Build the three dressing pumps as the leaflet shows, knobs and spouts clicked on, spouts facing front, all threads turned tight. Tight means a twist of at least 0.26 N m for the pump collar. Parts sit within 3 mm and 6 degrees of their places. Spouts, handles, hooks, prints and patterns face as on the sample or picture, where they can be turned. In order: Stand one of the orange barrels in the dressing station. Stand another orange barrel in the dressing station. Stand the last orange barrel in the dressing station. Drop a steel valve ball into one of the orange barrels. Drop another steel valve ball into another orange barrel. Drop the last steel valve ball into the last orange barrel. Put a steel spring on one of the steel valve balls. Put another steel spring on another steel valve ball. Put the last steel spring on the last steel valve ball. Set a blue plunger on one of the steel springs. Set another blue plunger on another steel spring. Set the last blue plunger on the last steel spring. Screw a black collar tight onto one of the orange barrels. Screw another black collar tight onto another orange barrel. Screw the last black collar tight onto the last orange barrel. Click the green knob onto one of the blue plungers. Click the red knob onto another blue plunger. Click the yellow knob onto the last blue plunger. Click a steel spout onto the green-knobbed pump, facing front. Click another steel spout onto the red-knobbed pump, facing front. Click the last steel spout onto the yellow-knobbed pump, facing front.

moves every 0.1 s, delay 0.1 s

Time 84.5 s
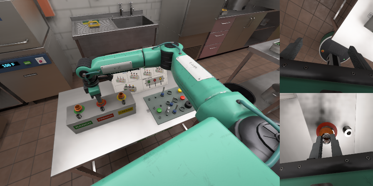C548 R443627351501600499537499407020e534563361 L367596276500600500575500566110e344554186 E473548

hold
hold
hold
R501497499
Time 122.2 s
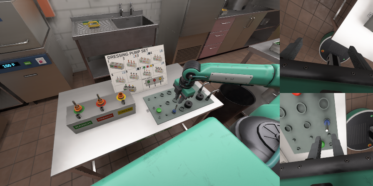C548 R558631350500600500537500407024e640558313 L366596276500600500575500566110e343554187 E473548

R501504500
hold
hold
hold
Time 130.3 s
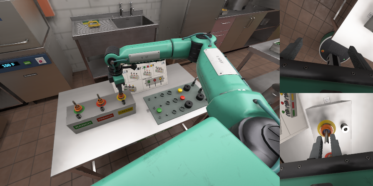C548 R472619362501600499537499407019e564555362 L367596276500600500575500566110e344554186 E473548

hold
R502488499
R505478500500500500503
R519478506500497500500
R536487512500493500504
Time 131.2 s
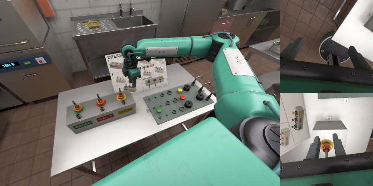C548 R496615370501600500554499416030e587553357 L367596276500600500575500566110e343554186 E473548

R553514518500487500500
R553514518500488500504
R554514518500488500500
R554515518500487499504
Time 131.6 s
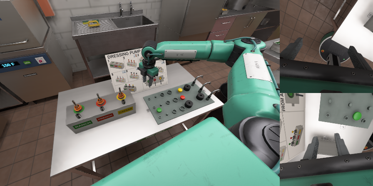C548 R519621378500600500568500427039e605556348 L367595276500600500575500566110e343554186 E473548

R553514518501487499500e531502479
R552514518501487500504e528501479
R553514518500488500500e528501478
R553515517500488500505
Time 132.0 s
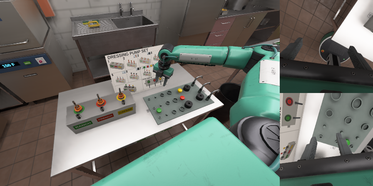C548 R541628385500600500581500441047e619558338 L367596276500600500575500566110e343554186 E473548

R553514518500487500500
R552514518500487499504
R553514518501487499500
R552513518501487500504
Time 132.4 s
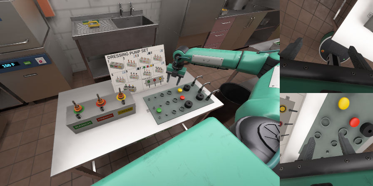C548 R563634393500600500590500457056e627559330 L366596276500600500575500566110e343554186 E473548

R553513517500488500500
R552514517500488500505
R552515517500487499500
R547515516501488499500
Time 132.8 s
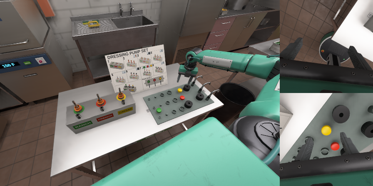C548 R585641401500600500597500475065e631560325 L366596276500600500575500566110e343554186 E473548

R533518511501490499500
R516519505501493500500e497499505
R505512501500496500500e496500504
R501503500e498501502
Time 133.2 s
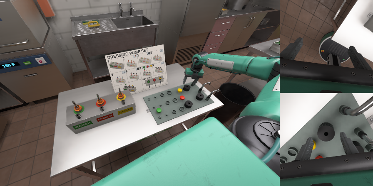C548 R595648404500600500599500485065e631560325 L366596276500600499575500566110e343554186 E473548

Re499501501
hold
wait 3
R499498499
R498498499
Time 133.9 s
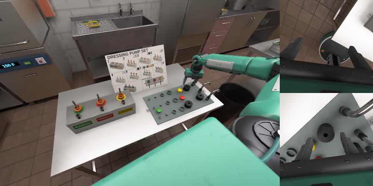C548 R595648404500600500599500485065e631561325 L366596276500600499575500566110e343554186 E473548

hold
hold
hold
R499507498
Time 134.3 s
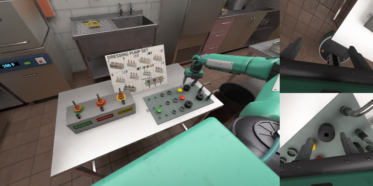C548 R594648404500600500599500485065e631561325 L366596276500600499575500566110e343554186 E473548

R499515498
R499520498
R500519498
R500516498
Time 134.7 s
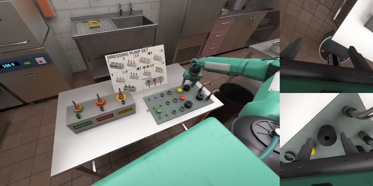C548 R594656403500600500599500485065e629562327 L366596276500600499575500566110e343554186 E473548

R500511499
R500505499
hold
hold
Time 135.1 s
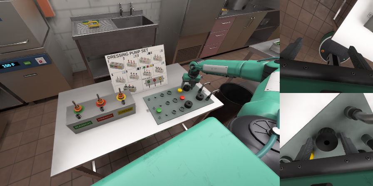C548 R594659403500600500599500485065e628563328 L366596276500600499575500566110e343554186 E473548

R500499499500500500474
hold
hold
hold
hold
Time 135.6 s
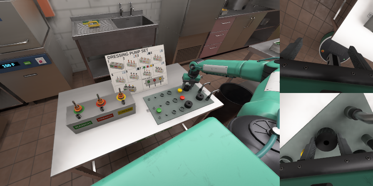C548 R594659403500600500599500485048e628563328 L366596276500600499575500566110e343554186 E473548

hold
R500487499
R498475498
R488467495501498500500
R474464490500495500500
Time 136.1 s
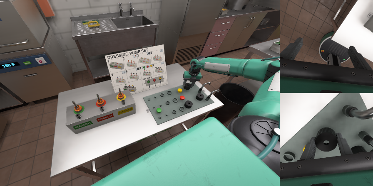C548 R592651403500600500599500486048e630561326 L366596276500600499575500566110e343554186 E473548

R461468485500492500500
R453475483500490500500
R449480482500490500500e492495511
R449481482500490500500
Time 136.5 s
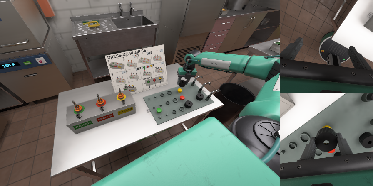C548 R573640396500600501600500500048e629559327 L366596276500600499575500566110e343554186 E473548

R450480481499490500500
R450480481499489500500
R450480481500489501500
R450480481500490501500
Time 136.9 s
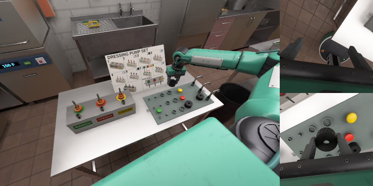C548 R552632389500600500599500515048e624559333 L366596276500600499575500566110e343554186 E473548

R450480481500490500500
R449480481500489500500e473494524
R450481481500489500500e470493524
R450480481500490500500e468493523
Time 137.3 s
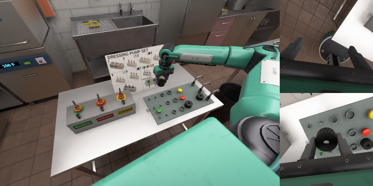C548 R531624382500600501595499530048e613556343 L367596276500600499575500566110e343554186 E473548

R450480481499490500500e466493523
R450480482499490501500
R450480482500490501500
R450481481500490500500
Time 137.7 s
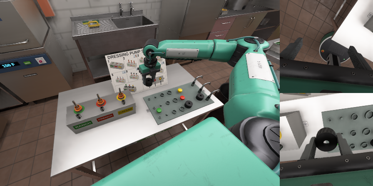C548 R509616375500600500590500544048e599554352 L367596276500600499575500566110e343554186 E473548

R450481481500489500500
R450483481500489500500e453492517
R450484481500490501500e453489514
R450485481500490501500
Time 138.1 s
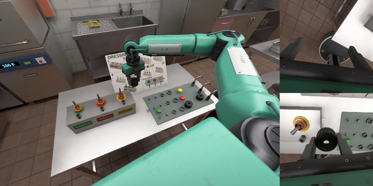C548 R488609367500600500582500558048e580550359 L367596276500600499575500566110e344554186 E473548

R449486481500490500500
R449487481500490500500
R449489481500489500500
R449490481501489501500
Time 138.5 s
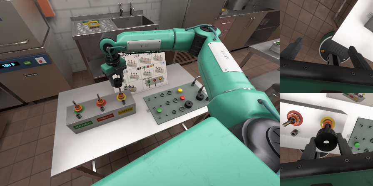C548 R465604360501600500572500570048e558547362 L367596276500600499575500566110e344554186 E473548

R449490480501490501500
R450491480500490501500e448495495
R450491481500489500500e445493491
R450491482500490500500
